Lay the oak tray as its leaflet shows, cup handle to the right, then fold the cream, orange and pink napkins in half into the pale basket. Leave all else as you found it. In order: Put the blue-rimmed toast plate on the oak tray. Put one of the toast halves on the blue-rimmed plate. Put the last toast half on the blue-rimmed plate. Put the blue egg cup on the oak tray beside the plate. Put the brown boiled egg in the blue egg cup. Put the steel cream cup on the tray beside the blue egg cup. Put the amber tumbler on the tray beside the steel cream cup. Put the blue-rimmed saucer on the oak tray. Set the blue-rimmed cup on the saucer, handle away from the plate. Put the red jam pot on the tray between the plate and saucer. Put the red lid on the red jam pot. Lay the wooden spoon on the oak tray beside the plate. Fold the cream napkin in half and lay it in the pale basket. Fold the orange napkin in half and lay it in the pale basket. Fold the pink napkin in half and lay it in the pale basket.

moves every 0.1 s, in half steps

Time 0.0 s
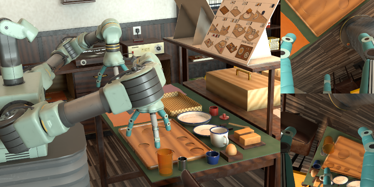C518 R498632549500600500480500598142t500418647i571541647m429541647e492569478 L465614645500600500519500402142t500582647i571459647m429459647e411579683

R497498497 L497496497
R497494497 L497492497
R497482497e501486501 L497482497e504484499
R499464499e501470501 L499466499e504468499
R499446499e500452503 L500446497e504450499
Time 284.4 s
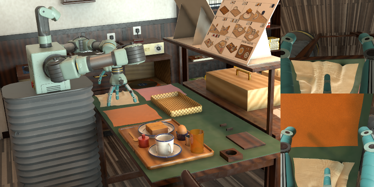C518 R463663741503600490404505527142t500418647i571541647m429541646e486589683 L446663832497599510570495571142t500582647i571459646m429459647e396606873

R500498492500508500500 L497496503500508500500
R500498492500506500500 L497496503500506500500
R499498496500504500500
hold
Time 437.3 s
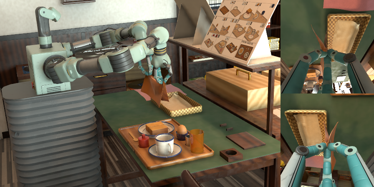C518 R520630707503598522402499520000t500491645i507505645m496502644e472585641 L505630753515598484567501574000t500508647i506495647m495498647e446589810

R540498514497500503500 L540498514500500503500
R540500514 L540500514500500503500
R540502514497500503500 L540504514500500503500
R540506514 L540506514501500504500
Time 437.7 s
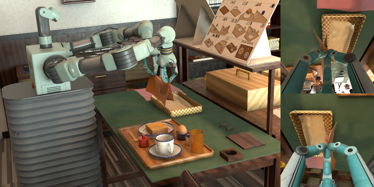C518 R526630709502598520402497520000t500491645i507505645m496502644e476584648 L511630755514598484567503574000t500508647i506495647m495498647e447588804

R538508515496500501500 L538510512501500504500
R537514514496500501500 L535512512501500504500
R527522510496500504500 L524522510
R516530507 L513528507500500503500
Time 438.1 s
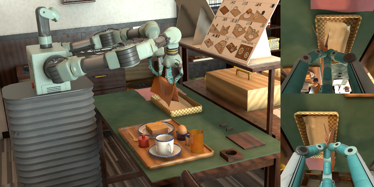C518 R533633711500598518402496520000t500491645i507505645m496502644e479584655 L518633757510598485567504574000t500508647i506495647m495498647e448587795

R497532503 L497534503
R484532499 L484534499
R477528494500500500500 L475530495
R473522493 L470524493500500500500
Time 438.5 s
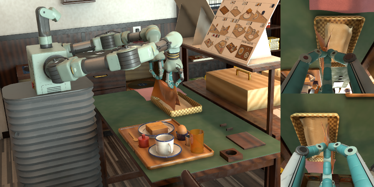C518 R532638711499598518402495520000t500491645i507505645m496502644e479587654 L517638757510598485567505574000t500508647i506495647m495498647e449591797

R473518493 L470518493
R475514495 L473516496499500501500
R479512496 L477512497
R483508497 L482508499
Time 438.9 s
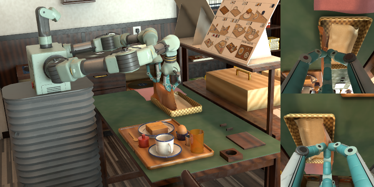C518 R528641710498598518402495520000t500491645i507505645m496502644e478589651 L514641755509598485567505574000t500508647i506495647m495498647e449594802

R487504499 L487504499
R492500500
hold
hold
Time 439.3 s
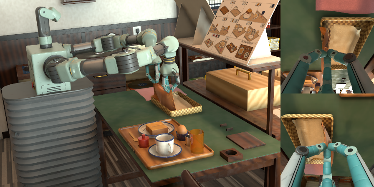C518 R527642709498598518402495520000t500491645i507505645m496502644e478590649 L513642755509598484567506574000t500508647i506495647m495498647e448594803

hold
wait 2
L493498501
hold
hold
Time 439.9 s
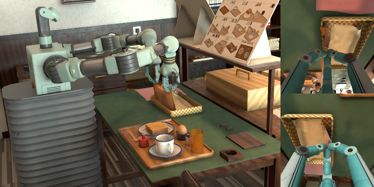C518 R527642709498598518402495520000t500491645i507505645m496502644e478590649 L512642755509598484567506574000t500508647i506495647m496498647e448594803

hold
hold
hold
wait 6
R496492501 L496492501500500497500
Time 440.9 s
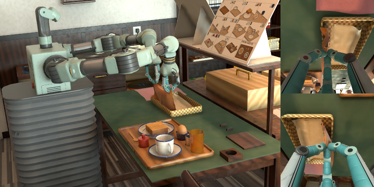C518 R527642709498598518402495520000t500491645i507505645m496502644e478590649 L512642755509598484567506574000t500508647i506495647m495498647e448595803

R494488500500500497500 L494488500501500496500e501504499
R494484500501500496500 L494484500503500494500e499504501
R493482499501500493500 L492484500503500494500
R493484499503500491500 L492484500501500493500
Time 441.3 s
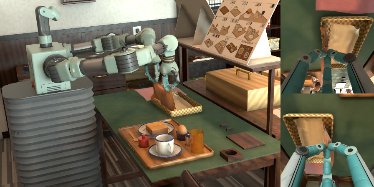C518 R527641709500598518402496520000t500491645i507505645m496502644e477589648 L512641755511598485567503574000t500508647i506495647m495498647e448595804

R493484499 L492486500501498493500
R493484501501500493500 L492486500
R493486501 L494486500501500496500
R494490500501500496500 L494490500
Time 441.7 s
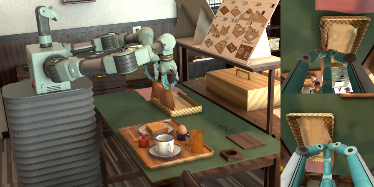C518 R527639709503598519402499520000t500491645i507505645m496502644e476588646 L511639755514598486567501575000t500508647i506495647m495498647e448594806

hold
L496496501
hold
hold
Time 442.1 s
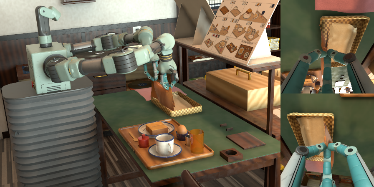C518 R526638709505598520402501520000t500491645i507505645m496502644e476588646 L511638755515598487567500574000t500508647i506495647m495498647e448594806

hold
hold
R492498500499500501500 L492498500
R487500499 L486500497
R482500496499500504500 L479502496499500501500
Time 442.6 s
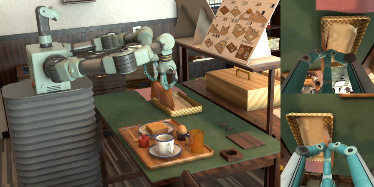C518 R525639709504598520402500520000t500491645i507505645m496502644e476588645 L510639754515598487567500574000t500508647i506495647m496498647e448594807

R477502494499500504500 L476502496499500504500
R476504496 L476504496
R479508496499500504500 L479508496499500504500
R486514497 L486516497
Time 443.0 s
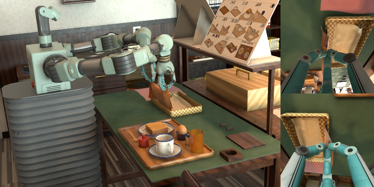C518 R522640708502598519402498520000t500491645i507505645m496502644e475589644 L507640754513598486567502574000t500508647i506495647m495498647e448595808

R494518500 L494520500
R503520503500500500500 L504520501
R510518504500500497500 L510518504501500499500
R516514507501500496500 L514514506501500496500
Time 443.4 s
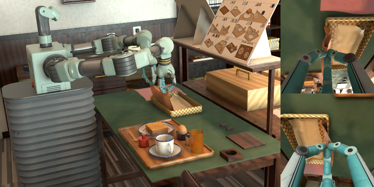C518 R523643708501598519402497520000t500491645i507505645m496502644e475590644 L508643754512598486567502574000t500508647i506495647m495498647e448597808

R517510508501500496500 L516512507
R520506508501500493500 L517508508500500494500
R520504508501500493500 L518506510500500494500
R520502508501500493500 L521504510501500493500
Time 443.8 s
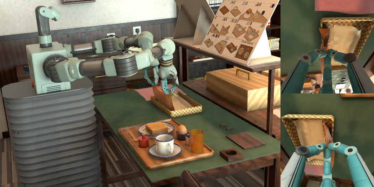C518 R527645709505598520402501520000t500491645i507505645m496502644e476592645 L511645755515598486567500574000t500508647i506495647m495498647e448598807

R520502508503500494500 L521502510503498494500
R520504508501500493500 L520504508503498494500
R520506508501502493500 L520504508503498494500
R517508508501502493500 L518508507503500491500
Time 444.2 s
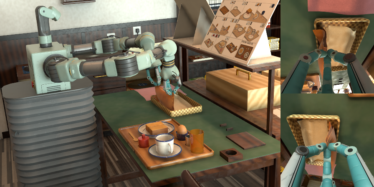C518 R530646710508598521402504521000t500491645i507505645m496502644e477593647 L515646756518598488566497575000t500508647i506495647m495498647e448599806

R517508508501502493500 L517510506503500491500
R516512507501500493500 L516512507503500491500
R516512507501500490500 L516512507503500491500
R516514507 L516514507503498491500
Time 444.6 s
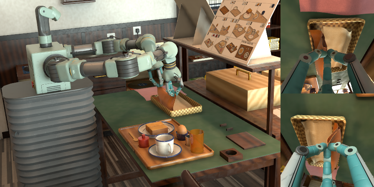C518 R534649711512597522403507521000t500491645i507505645m496502644e478594648 L519649757523597490566493575000t500508647i506495647m495498647e449600805

R516512507501500490500 L516514507504498493500
R516514507501502493500 L514514506504498493500
R516514507501502493500 L513514507504500493500
R516512507501502493500 L513512507
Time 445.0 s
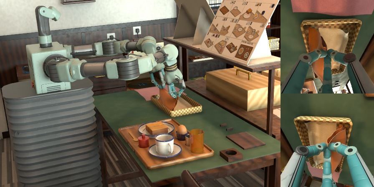C518 R537651712516596522403511522000t500491645i507505645m496502644e478596648 L522651758526596492565489575000t500508647i506495647m495498647e449602804

R514510508501500493500 L513512507501500493500
R511508506501500493500 L511508506503500494500
R507506504500500494500 L509508506
R504502501 L504502504501500496500
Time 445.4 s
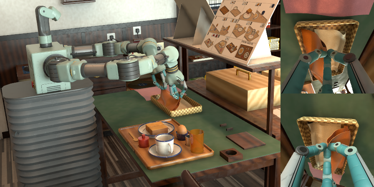C518 R539653713519595523403514522000t500491645i507505645m496502644e478598649 L524653759529596493565486575000t500508647i506495647m495498647e449603803

R501500501
hold
hold
hold
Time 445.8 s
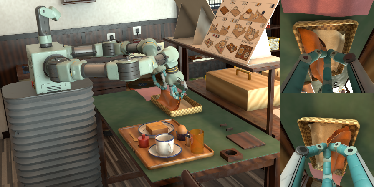C518 R540653713520595523404515522000t500491645i507505645m496502644e479598649 L524653759530595493565485575000t500508647i506495647m495498647e449603804

hold
hold
hold
hold
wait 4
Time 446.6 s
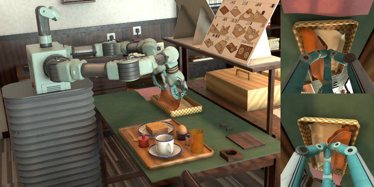C518 R540653713520595523404515522000t500491645i507505645m496502644e479598649 L524653759530595493565485575000t500508647i506495647m495498647e449603804

hold
hold
Lm510505494
Lt500491495i490506494m512506492
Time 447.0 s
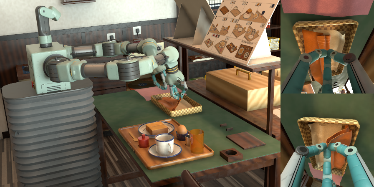C518 R540653713520595523404515522000t500491645i507505645m496502644e479598649 L524653759530595493565485575000t500507647i506496646m494497648e449603804

Lt500490495i489507493m514507491
Lt500488494i487508492m516508490
Lt500487493i485509490m517509489
Lt500486492i484510489m519510487
Lt500490495i489507493m514508491
Lt500497498i497503498m506503497
L499500501499498501500t500500498i500502498m503501497
L501502501494494503500t500509499i508497500m494495499
L506506500490490504500t500517499i515492500m485490499
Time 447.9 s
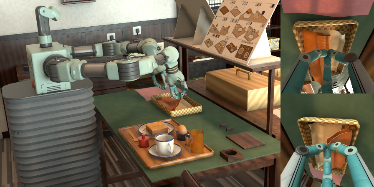C518 R540653713520595523404515522000t500491645i507505645m496502644e479598649 L525654759529595493564486576001t500509646i508496646m493497647e449603803

L508508500486486506500t500518500i516491501m483489500
L510512499484484507500
L513514499482480507500t500505500m493496500
L516514498480478509500i502499500
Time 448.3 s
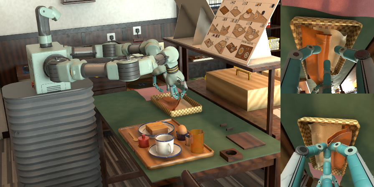C518 R540653713520595523404515522000t500491645i507505645m496502644e479598649 L527656759526596487558495581036t500527646i523487647m478486647e449605801

L516516498480478509500
L514514500480480509500t500499500m500501500
L513516501480480509500i499500500
L511512500482482507500
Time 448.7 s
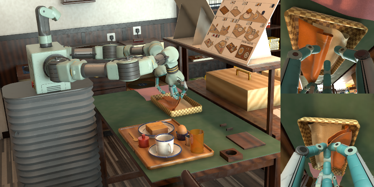C518 R540654713520595523404515522000t500491645i507505645m496502644e479598649 L530659758523595480548507588036t500526646i523487647m477487646e450607796

L510512501482482507500
L507510499484484504500
L504512501487486504500
L501514499490490504500
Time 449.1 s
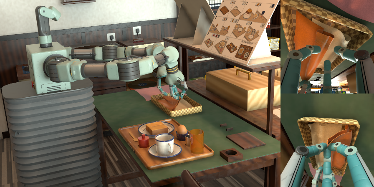C518 R540653713520595523404515522000t500491645i507505645m496502644e479598649 L532661758522594473539517590036t500526646i522487647m477487646e450607790

L499518501e498490428
L494518500e497498449
L490520501500498500500e499516493
L489518503e500522517
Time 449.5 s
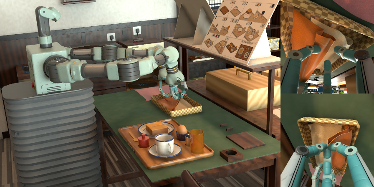C518 R540654713520595523404515522000t500491645i507505645m495502644e479598649 L533664757522593471537520591036t500526646i522487647m477487646e450607781

L489518506
L490514504
L490512501
L489510500e499508496
